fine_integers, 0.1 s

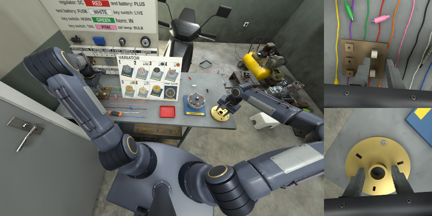R 495 -260 37, 0 0 -100, 54 84 0, 48. L 403 583 93, 0 0 -100, -95 -31 0, 28. Base. Head 17 59. Camera 38 20 676, 50 15 -85, 29 -96 0
49519,-26044,3671,-8774,-30157,68,4751,40256,58323,9291,25409,-18464,77,2840,0,0,0,2929,10224

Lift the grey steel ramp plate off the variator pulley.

49526,-26041,4503,-8771,-30151,69,4751,40265,58322,9281,25404,-18459,80,2840,0,-1,-5,2924,10221
